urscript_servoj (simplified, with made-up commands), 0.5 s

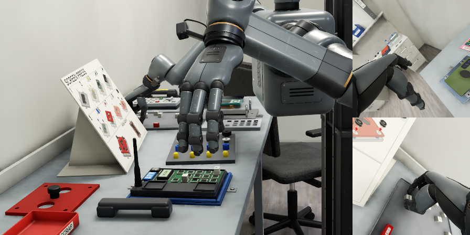R joints 70 108 -109 118 35 -24 78, 512 -468 25, 3 -1 -100, 98 -21 3, 12, tips 17 27 123, 25 66 125, 6 44 75, -13 40 67. L joints -42 61 64 134 53 -105 61, 283 597 249, -1 2 -100, -39 -92 -1, 96, tips 17 13 122, 29 -106 123, 6 -107 125, -18 -107 121. Torso joints 637. Base. Camera 297 1381 460, 4 -97 -23, -100 -2 -6
right: servoj([1.2269, 1.8935, -1.8964, 2.0525, 0.6114, -0.4200, 1.3673])
right: rq_move(224)
right: set_thumb([0.017, 0.027, 0.123])
right: set_index([0.025, 0.066, 0.125])
right: set_middle([0.006, 0.044, 0.075])
right: set_ring([-0.013, 0.040, 0.067])
left: servoj([-0.7289, 1.0597, 1.1205, 2.3334, 0.9211, -1.8404, 1.0701])
left: rq_move(0)
left: set_thumb([0.017, 0.013, 0.122])
left: set_index([0.029, -0.106, 0.123])
left: set_middle([0.006, -0.107, 0.125])
left: set_ring([-0.018, -0.107, 0.121])
set_torso([0.637])
set_base([0.000, 0.000, 0.0000])

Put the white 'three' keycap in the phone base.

right: servoj([1.2257, 1.8926, -1.8965, 2.0516, 0.6081, -0.4189, 1.3704])
right: rq_move(248)
right: set_thumb([0.017, 0.033, 0.124])
right: set_index([0.025, 0.057, 0.125])
set_base([0.000, 0.000, -0.0002])
